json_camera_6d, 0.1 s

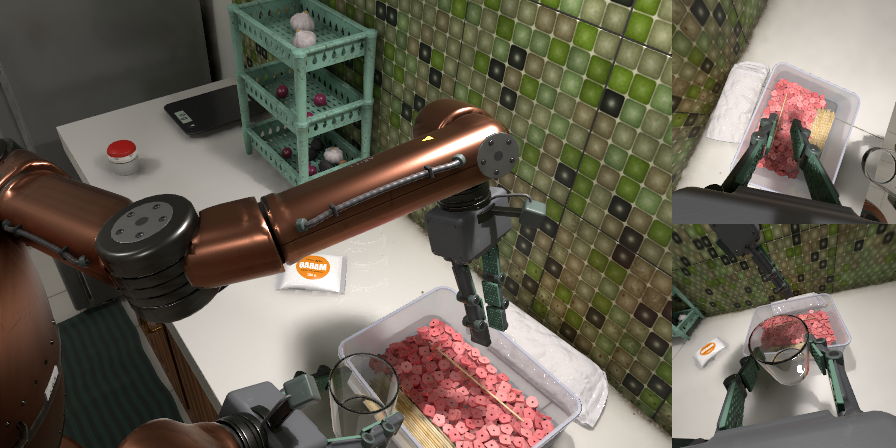R 29 207 677, 62 1 79, 69 48 -55, 74. L 202 131 775, 26 88 40, -73 45 -51, 26. Camera 762, 0 -76 -65
{"right": {"position": [0.029, 0.207, 0.677], "rotation": [0.380, -0.877, -0.293, 0.687, 0.480, -0.545], "gripper": 0.074}, "left": {"position": [0.202, 0.131, 0.775], "rotation": [0.631, 0.159, -0.759, -0.731, 0.449, -0.514], "gripper": 0.026}}

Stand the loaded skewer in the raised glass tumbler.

{"right": {"position": [0.029, 0.206, 0.677], "rotation": [0.379, -0.877, -0.294, 0.687, 0.480, -0.546], "gripper": 0.060}, "left": {"position": [0.223, 0.181, 0.789], "rotation": [0.617, 0.174, -0.768, -0.749, 0.431, -0.504], "gripper": 0.022}}
